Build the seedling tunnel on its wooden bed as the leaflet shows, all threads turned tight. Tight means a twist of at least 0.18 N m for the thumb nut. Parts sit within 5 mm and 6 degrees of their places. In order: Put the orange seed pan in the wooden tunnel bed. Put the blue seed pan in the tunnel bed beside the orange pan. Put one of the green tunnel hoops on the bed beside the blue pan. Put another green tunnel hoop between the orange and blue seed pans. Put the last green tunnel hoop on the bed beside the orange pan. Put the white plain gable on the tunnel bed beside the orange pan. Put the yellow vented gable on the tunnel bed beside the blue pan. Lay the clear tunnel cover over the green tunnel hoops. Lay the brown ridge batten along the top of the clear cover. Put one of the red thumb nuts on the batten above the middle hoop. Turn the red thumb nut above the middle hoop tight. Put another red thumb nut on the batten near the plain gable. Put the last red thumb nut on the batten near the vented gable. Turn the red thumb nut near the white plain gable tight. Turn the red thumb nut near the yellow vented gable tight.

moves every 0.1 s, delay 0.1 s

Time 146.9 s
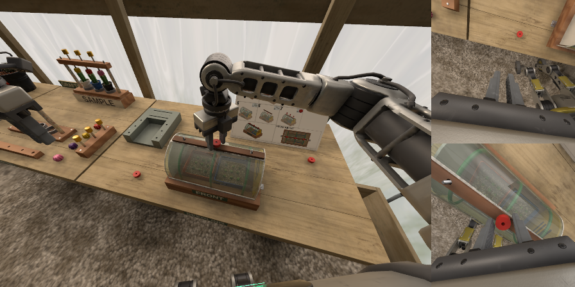C547 R501586331500600500573500568036e571540315 L399564314501600499597499475014e373532251 E494547

R500500500500444500500
R500501500500444500500
R500500500500443500500
R500500500500443500500
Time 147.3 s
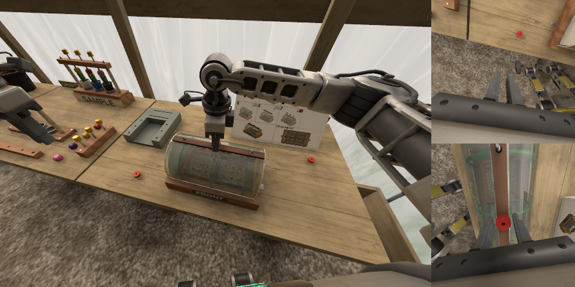C547 R501586331500600500497500600036e571539315 L399564314501600499597499475014e373532251 E494547

R500500500500444500500
R500500500500444500500
R500500500500444500500
R500500500500444500500
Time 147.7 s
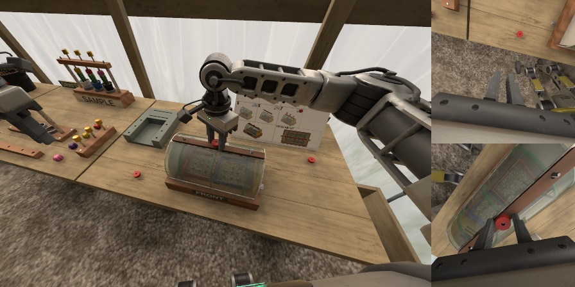C547 R501586331500600500423500564036e571537315 L399564314501600499597499475014e373532251 E494547

R500500500500443500500
R500500500500443500500
R500500500500444500500
R500500500500444500500
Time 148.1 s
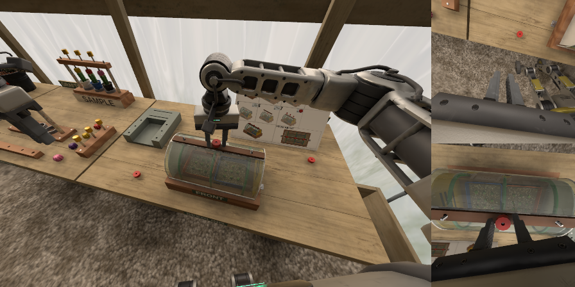C547 R501586331500600500401500485036e572537315 L399564314501600499597499475014e373532251 E494547

R500500500500443500500
R500500500500447500485
R500500500500467500500
hold
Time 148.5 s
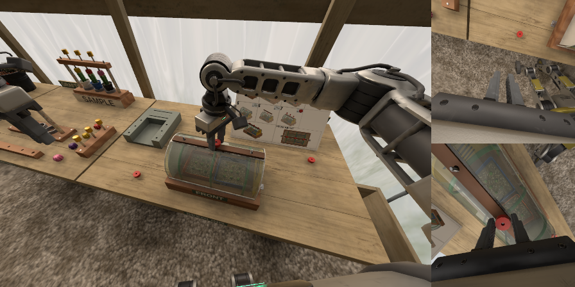C547 R501586331500600500440500420027e572536315 L399564314501600499597499475014e373532251 E494547

hold
R500500500500504500500
R500500500500523500493
R500500500500544500504
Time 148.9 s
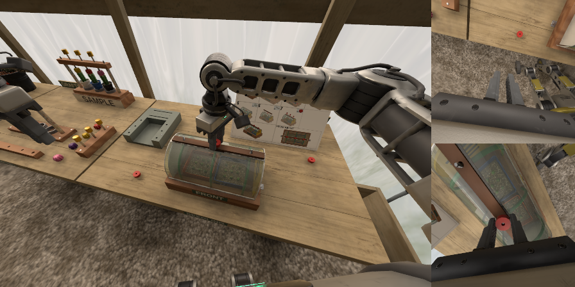C547 R501586331500600500438500421027e572536315 L399564314501600499597499475014e373532251 E494547

R500500500500555500500
R500500500500556500500
R500500500500556500500
R500500500500557500500
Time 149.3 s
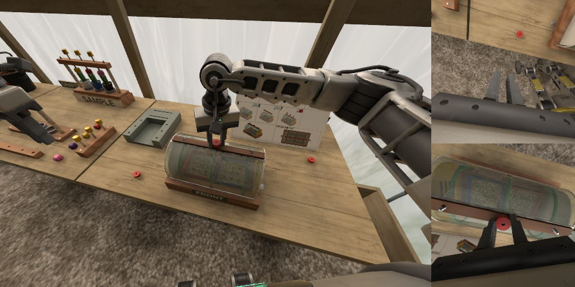C547 R501586331500600500400500500027e572537315 L399564314501600499597499475014e373532251 E494547

R500500500500557500500
R500500500500556500500
R500500500500556500500
R500500500500557501500
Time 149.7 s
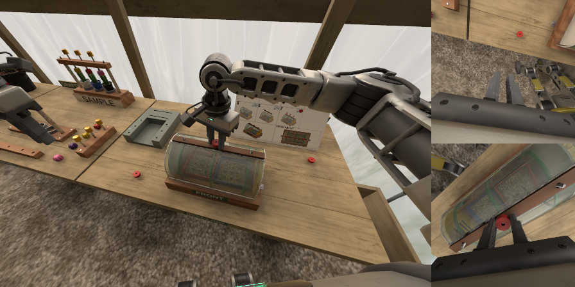C547 R501586331500600500434500575027e571538315 L399564314501600499597499475014e373532251 E494547

R500500500500557501500
R500500500500556500500
R500500500500556500500
R500500500500557500500
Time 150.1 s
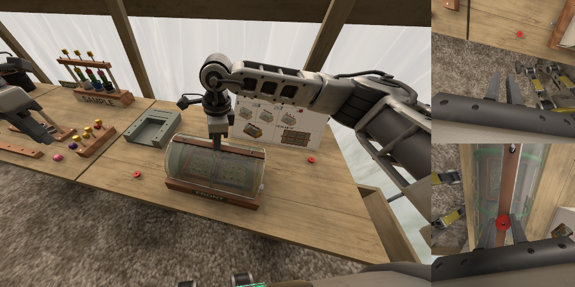C547 R501586331500600500501500600027e571539315 L399564314501600499597499475014e373532251 E494547

R500500500500557501500
R500500500500556501500
R500500500500556500500
R499500500500556500500
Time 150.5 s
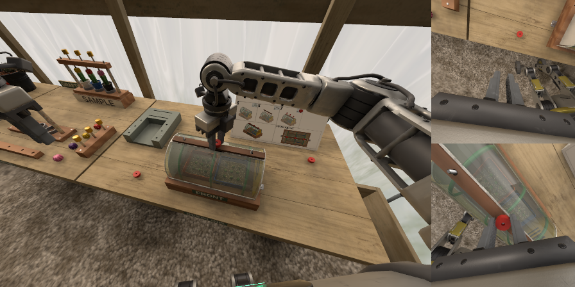C547 R502586331500600500576500565027e571540315 L399564314501600499597499475014e373532251 E494547

R499500500500557500500
R500500500500557500500
R500500500500556500500
R500500500500556500500
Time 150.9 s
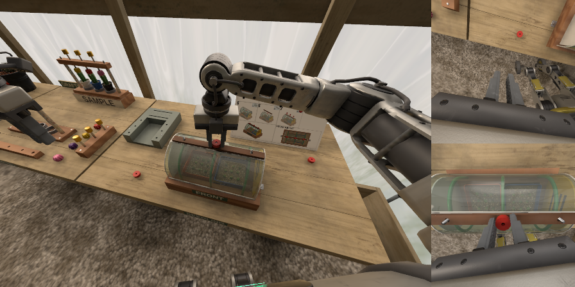C547 R501586331500600500599500487027e571542315 L399564314501600499597499475014e373532251 E494547

R500500500500556500500
R500500500500557500500e500500500
R500500500500557500500
R500500500500553500500
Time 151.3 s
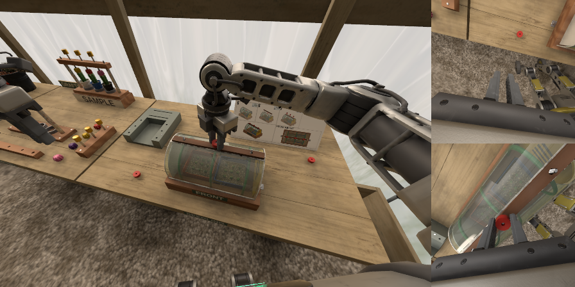C547 R501586331500600500547500412027e571543315 L399564314501600499597499475014e373532251 E494547

R500500500500533500500
hold
hold
hold
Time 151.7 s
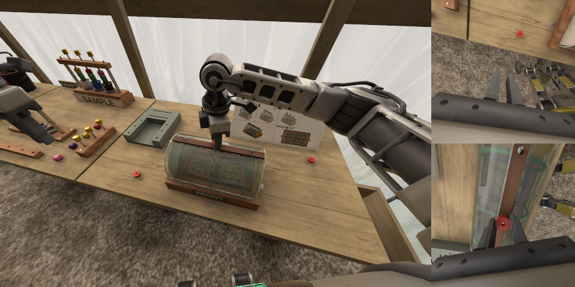C547 R501586331500600500519500402027e570544315 L399564314501600499597499475014e373532251 E494547

R500500500500500500510
R500500500500500500509
hold
hold
R500500500500487500500
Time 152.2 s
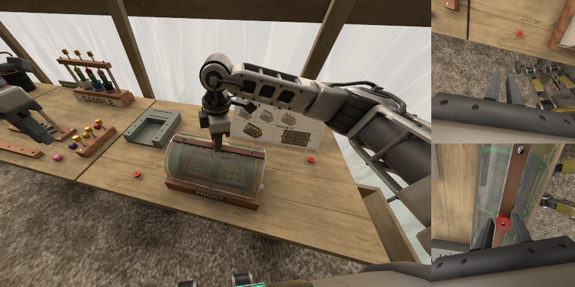C547 R501586331500600500519500402036e570544315 L399564314501600499597499475014e373532251 E494547

R500500500500465500500
R500500500500449500500
R500500500500444500500
R500500500500443500500
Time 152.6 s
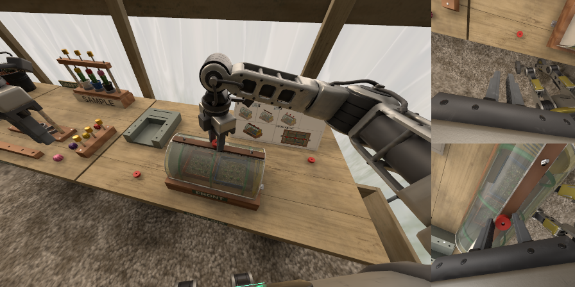C547 R501586331500600500560500420036e571543315 L399564314501600499597499475014e373532251 E494547

R500500500500443501500
R500500500500443501500
R500500500500442500500
R500500500501442500500
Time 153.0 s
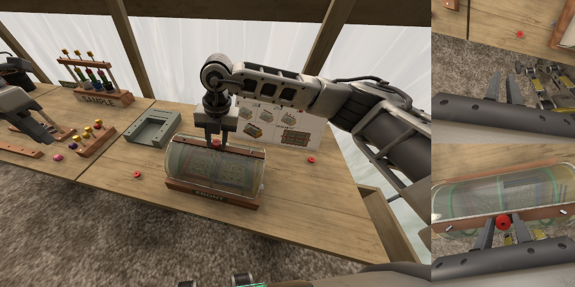C547 R501586331500600500600500492036e571541315 L399564314501600499597499475014e373532251 E494547

R500500500501443500500
R500500500500443500500
R500500500500443500500
R500500500500443500500
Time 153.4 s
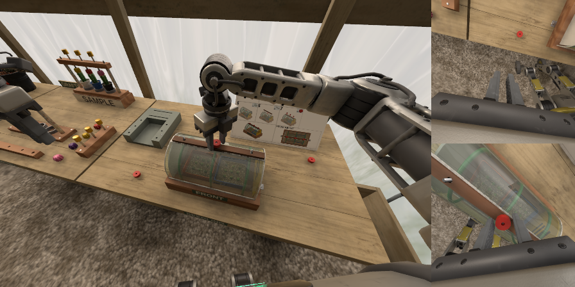C547 R501586331500600500571500571036e571540315 L399564314501600499597499475014e373532251 E494547

R500500500500443500500
R500500500500443500500
R500500500500443500500
R500500500500443500500
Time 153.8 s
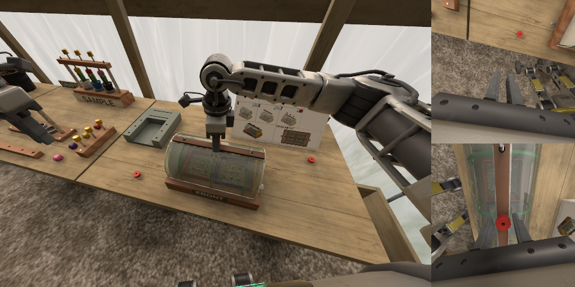C547 R501586331500600500493500600036e572538315 L399564314501600499597499475014e373532251 E494547

R500500500500443500500
R500500500500442500500
R500500500500442500500
R500500500500443500500
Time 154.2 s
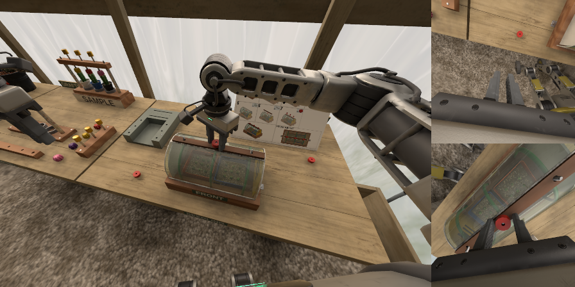C547 R501586331500600500420500560036e572537315 L399564314501600499597499475014e373532251 E494547

R500500500500443500500
R500500500500456500485
R500500500500479500500
R500500500500494500500
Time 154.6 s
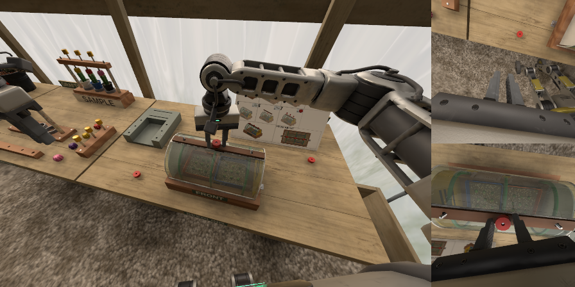C547 R501586331500600500401500486034e572537315 L399564314501600499597499475014e373532251 E494547

hold
R500500500500513500500
R500500500500537500493
R500500500500553500504
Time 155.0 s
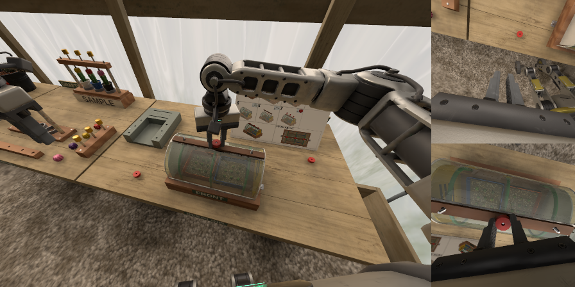C547 R501586331500600500401500488027e572537315 L399564314501600499597499475014e373532251 E494547

R500500500500557500500
R500500500500558500500
R500500500500558500500
R500500500500558500500
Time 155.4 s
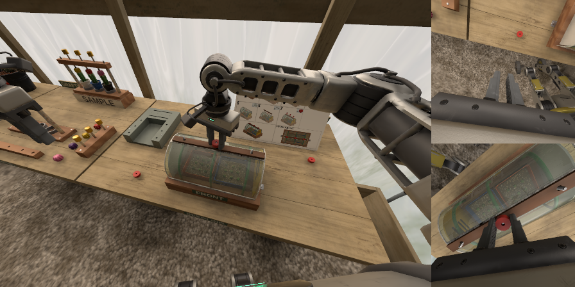C547 R501586331500600500424500564027e572538315 L399564314501600499597499475014e373532251 E494547

R500500500500558500500
R500500500499558500500
R500500500499558500500
R500500500500559500500
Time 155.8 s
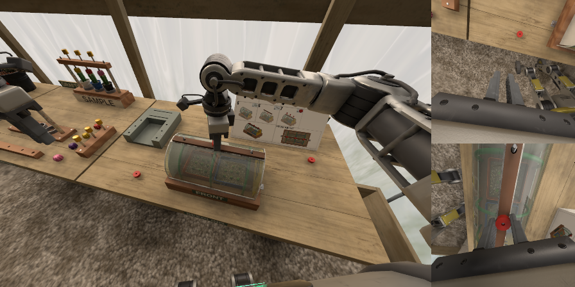C547 R501586331500600500511500599027e571539315 L399564314501600499597499475014e373532251 E494547

R500500500500559500500
R500500500500558500500
R500500500500558500500
R500500500500558501500
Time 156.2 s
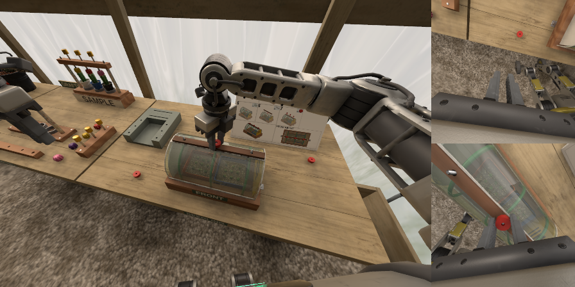C547 R501586331500600500576500564027e571540315 L399564314501600499597499475014e373532251 E494547

R500500500500558501500
R500500500500558500500
R499500500500558500500
R500500500500558501500
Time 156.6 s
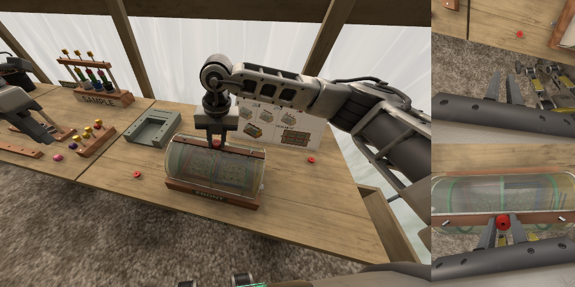C547 R501586331500600500596500473027e571542315 L399564314501600499597499475014e374532251 E494547

R500500500500559501500
R500500500500546500500
R500500500500523500500
hold
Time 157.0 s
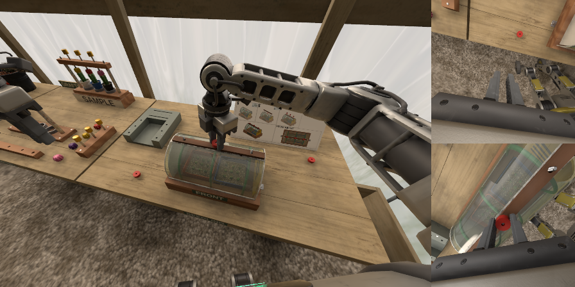C547 R501586331500600500557500418026e571543315 L399564314501600499597499475014e373532251 E494547

R500500500500500500504
hold
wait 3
R500500500500512500500
R500500500500521500500
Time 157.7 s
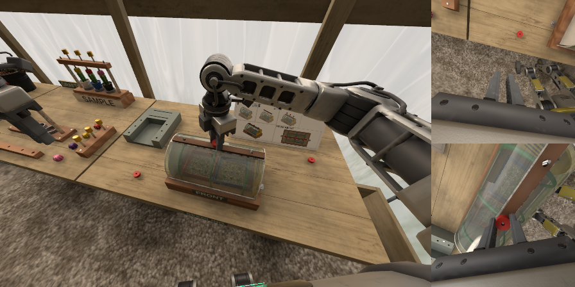C547 R501586331500600500551500414025e571544315 L399564314501600499597499475014e373532251 E494547

R500500500500516500500
R500500500500507500500
hold
hold
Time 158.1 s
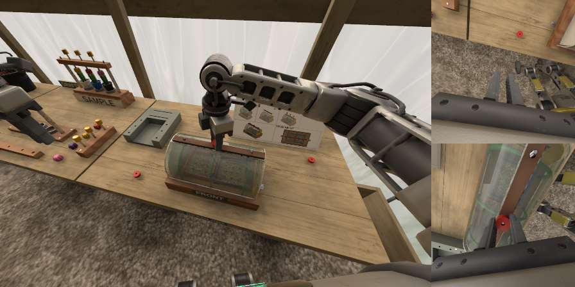C547 R501586331500600500534500406025e571544314 L399564314501600499597499475014e373532251 E494547

R500500500500501500513
hold
hold
hold
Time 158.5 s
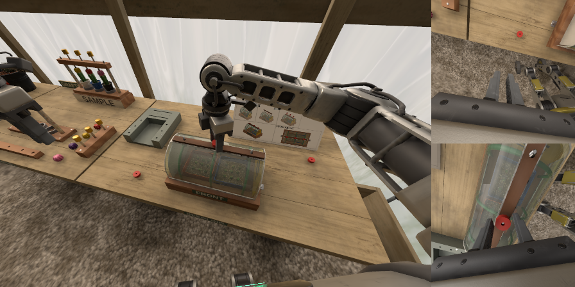C547 R501586331500600500534500406038e571544314 L399564314501600499597499475014e373532251 E494547

R500499500 L500501500
R500493500 L502506502500498501500
R501487500e501491501 L504512504500494501500
R504485500e505485501 L507522506500489500500
R510485500e511480500 L510530508500485500528
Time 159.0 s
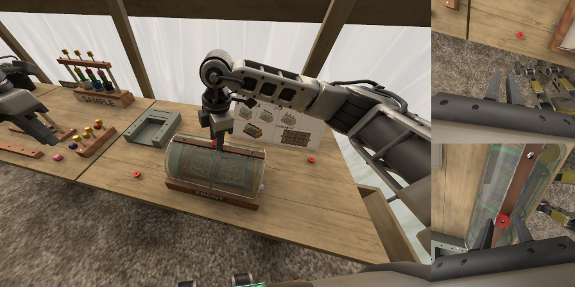C547 R502583331500600500534500406038e571541315 L400568315500600499598500482014e374534252 E494547

R522486501e522486496 L512534510500483500500
R536486502e533490491 L512534511500482500500
R546488501e542484486 L512535511500482500500
R550489501e545485481 L512535511500482500500
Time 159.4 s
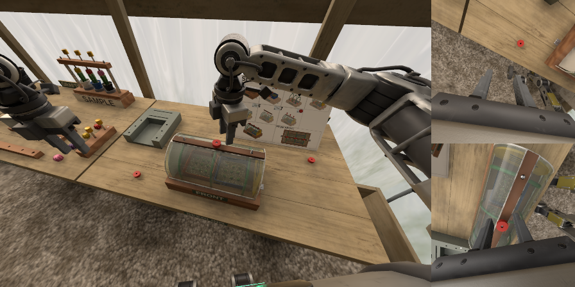C547 R513577331500600500534500406038e585534311 L405583320501600499600499507042e375538256 E494547

R552490502 L512535510500482500500
R552491502 L512534510501482500500
R553492501 L512534511501482500500
R553492501 L512534511500482500500
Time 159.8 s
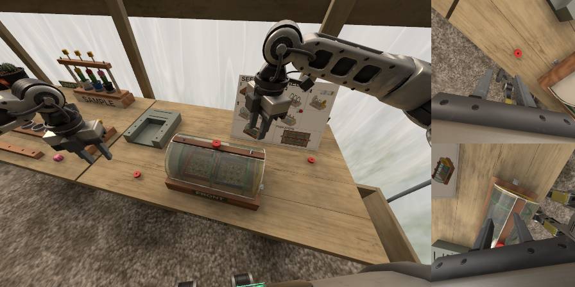C547 R533573332499600500534501406038e598532304 L410597324501600499595500531042e377542259 E494547

R552492502 L512535510500482500500
R552493502 L511535510500483500500
R552493502 L511534510500483500500
R552493502 L511532510500483500500
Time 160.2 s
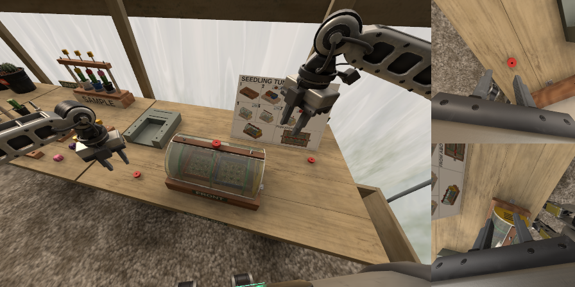C547 R559569332500600500534500406038e615531287 L416614329501600499582500558042e383551266 E494547

R550494502 L509524508500487500500
R546494501 L506515505500492501500
R534496501 L502507502
R521498501 L500503500501499500500
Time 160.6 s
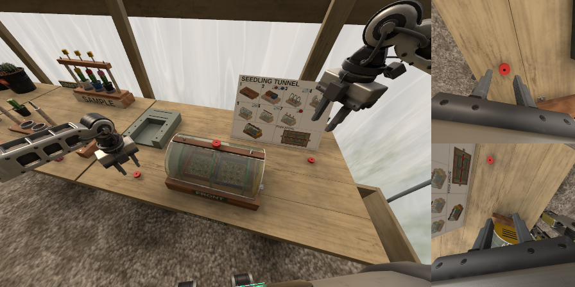C547 R578567333499600500534500406038e621531278 L419623332501600499571500571042e386554269 E494547

R509499501 L499500500
hold
hold
hold
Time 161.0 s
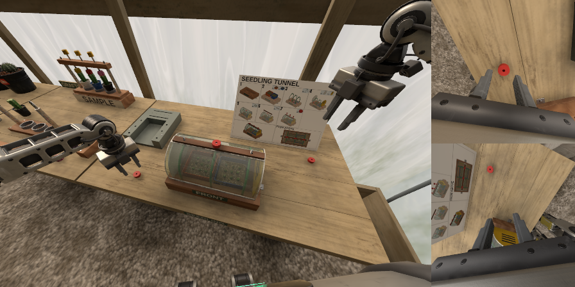C547 R583566333500600500534500406038e623531276 L419623332501600500570500571042e386554269 E494547

L501507500
L502514500
L502519500
L501519500
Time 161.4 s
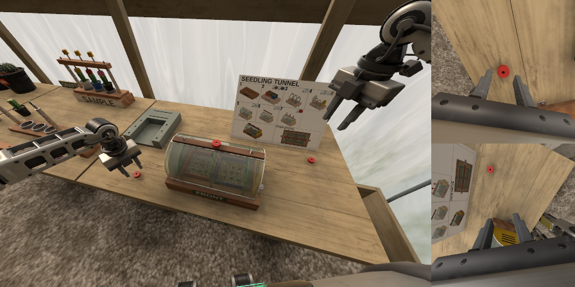C547 R583566333500600500534500406038e622531276 L419627332501600500570500571042e386556269 E494547

L501517500
L500514500
L500508500
hold
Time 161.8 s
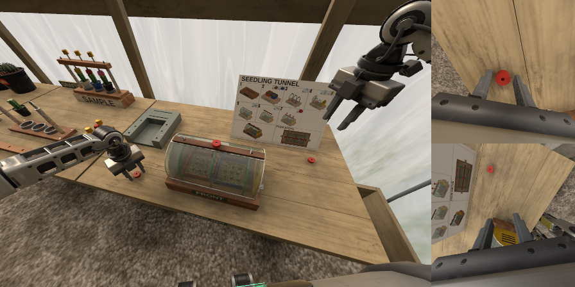C547 R583566333500600500534500406038e622531276 L420634332500600500570500571042e388559270 E494547

L500500500
L500500500500500501460
L500500500500500501460
L501499500500501500463
hold
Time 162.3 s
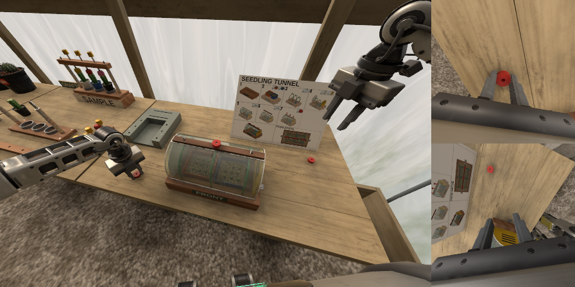C547 R583566333500600500534500406038e622531276 L420634332500600500570500571025e388559270 E494547

hold
hold
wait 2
L500494500
L500485500
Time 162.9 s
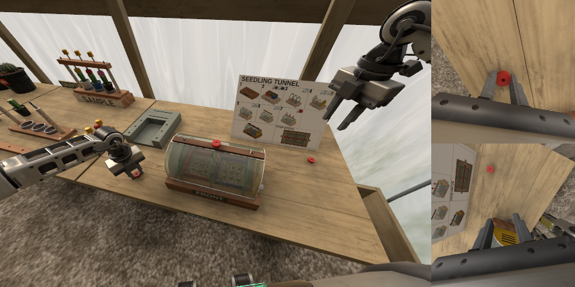C547 R583566333500600500534500406038e622531276 L420634332500600500571500571025e388559270 E494547

L501472501500499500500e494486501
L503461501
L507453500500498500500
L512451500500497500500
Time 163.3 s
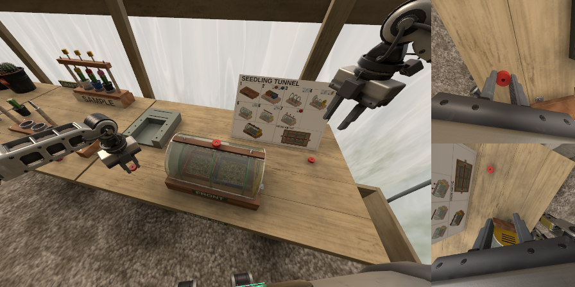C547 R583566333500600500534500406038e622531276 L421620332500600500570500571025e386553270 E494547

L518452501499495500500
L524455502499494500500
L530459502500493500500
L534462502500492500500
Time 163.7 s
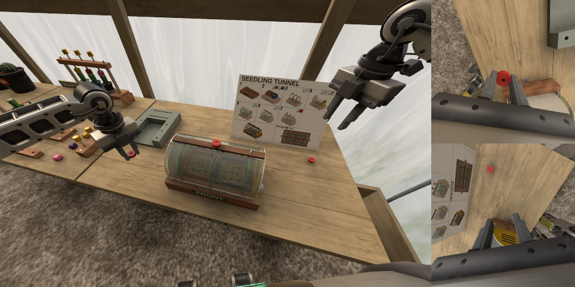C547 R583566333500600500534500406038e622531276 L429599332500600500564500577025e386547273 E494547

L538467503499490500500
L543472503500489499500
L546477503500489500500
L548481503500489500500e529490527
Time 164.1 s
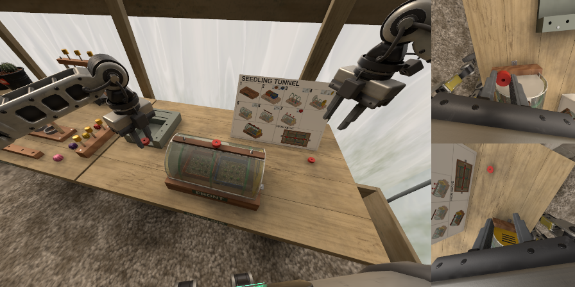C547 R583566333500600500534500406038e622531276 L447585333500600500552500586025e394544283 E494547

L550486503500488500500e529483525
L550489503500487499500e533485524
L548493503500488499500
L543496503500489500500
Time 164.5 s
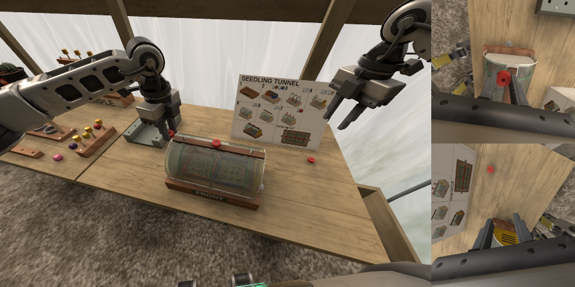C547 R583566333500600500534500406038e622531276 L468579335500600500535500594025e407538295 E494547

L532499502500492500500
L520499501500495499500
L509500501
hold
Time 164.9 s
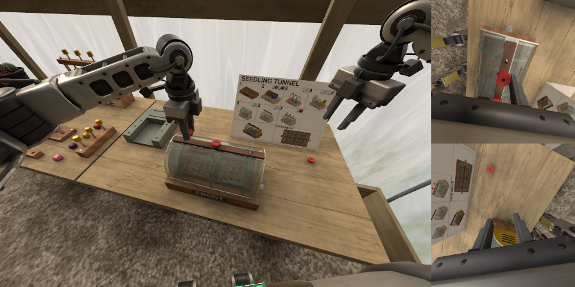C547 R583566333500600500534500406038e622531276 L481579335500600499525501597025e419537300 E494547

hold
hold
L495502501500500501500
L490504502
L487505503
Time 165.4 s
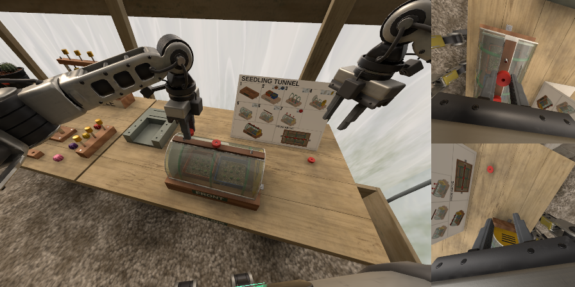C547 R583566333500600500534500406038e622531276 L480579336500600500525500597025e419538300 E494547

L486506504501500500500
L490507503
L496508501
L500508500
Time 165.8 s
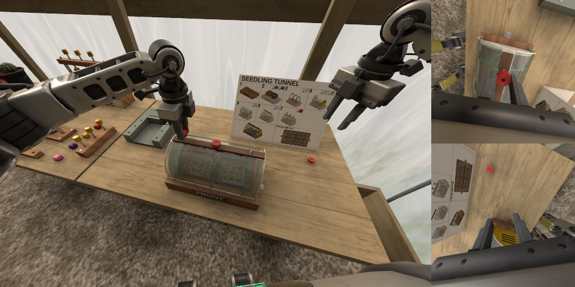C547 R583566333500600500534500406038e622531276 L475582337500600500525500597025e415539299 E494547

L500508500
L500505500
hold
L500500500
